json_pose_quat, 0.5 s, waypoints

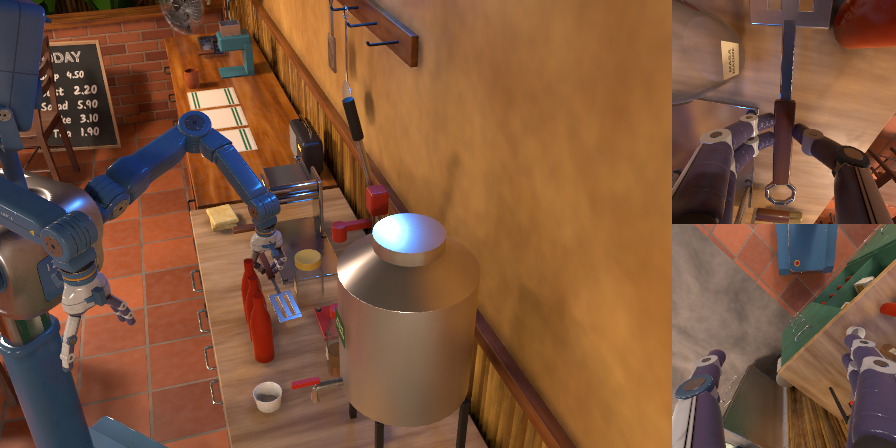R 547 -225 423, -1 0 -100, 0 100 0, 126, tips 0 -75 146, 12 74 147, -12 74 147. L 416 487 86, -10 9 -99, -61 -79 -1, 16, tips 0 16 144, 12 -16 146, -12 -16 146. Camera 1447 -841 1287, -43 73 -53, 87 50 -3
{"right": {"position": [0.547, -0.225, 0.423], "rotation": [0.003, 0.000, -1.000, 0.000], "gripper": 0.126, "thumb": [0.000, -0.075, 0.146], "index": [0.012, 0.074, 0.147], "middle": [-0.012, 0.074, 0.147]}, "left": {"position": [0.416, 0.487, 0.086], "rotation": [0.028, -0.944, 0.323, 0.063], "gripper": 0.016, "thumb": [0.000, 0.016, 0.144], "index": [0.012, -0.016, 0.146], "middle": [-0.012, -0.016, 0.146]}}

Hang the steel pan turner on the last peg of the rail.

{"right": {"rotation": [0.002, 0.000, -1.000, 0.000]}, "left": {"position": [0.420, 0.487, 0.116], "rotation": [0.037, -0.941, 0.329, 0.068], "gripper": 0.001, "thumb": [0.000, -0.009, 0.131], "index": [0.012, 0.004, 0.137], "middle": [-0.012, 0.004, 0.138]}}
